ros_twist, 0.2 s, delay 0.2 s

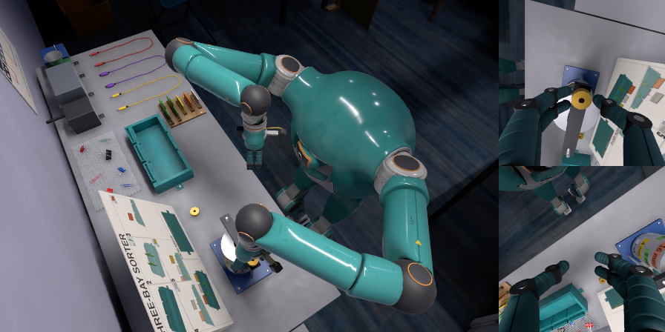R 320 -79 217, 0 -1 -100, 59 81 0, 37, tips 0 -27 146, 12 27 147, -12 27 147. L 498 156 192, 0 1 -100, 100 7 0, 32, tips 0 25 146, 12 -24 147, -12 -24 147. Base. Camera 648 342 1007, -32 -43 -84, -81 59 0

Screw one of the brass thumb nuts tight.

right_twist: {linear: {x: 0.000, y: 0.000, z: 0.000}, angular: {x: 0.00, y: 0.00, z: 0.00}}
right_gripper: {position: 0.037}
right_thumb: {thumb_x: 0.000, thumb_y: 0.000, thumb_z: 0.000}
right_index: {index_x: 0.000, index_y: 0.000, index_z: 0.000}
right_middle: {middle_x: 0.000, middle_y: 0.000, middle_z: 0.000}
left_twist: {linear: {x: 0.000, y: 0.007, z: 0.000}, angular: {x: 0.01, y: 0.01, z: 2.08}}
left_gripper: {position: 0.032}
left_thumb: {thumb_x: 0.000, thumb_y: 0.000, thumb_z: 0.000}
left_index: {index_x: 0.000, index_y: 0.000, index_z: 0.000}
left_middle: {middle_x: 0.000, middle_y: 0.000, middle_z: 0.000}
cmd_vel: {linear: {x: 0.000, y: 0.000}, angular: {z: 0.00}}
